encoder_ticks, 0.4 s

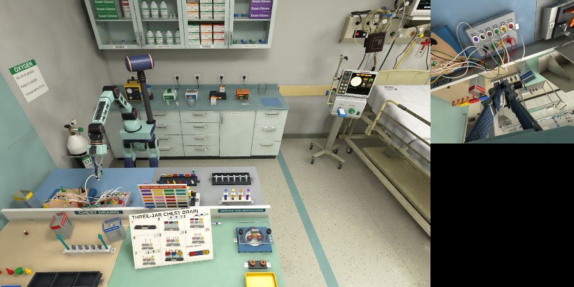R joints -4 31 -1 80 -1 34 6, 744 37 1140, 57 2 -82, 3 100 4, 10. Torso joints 400. Base. Camera 1673 772 2056, -81 -1 -59, -1 100 0
2007,2403,2042,2959,2039,2431,2116,10,400,0,0,2048

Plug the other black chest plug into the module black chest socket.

2055,2408,2066,3139,2035,2195,2049,0,400,0,0,2048
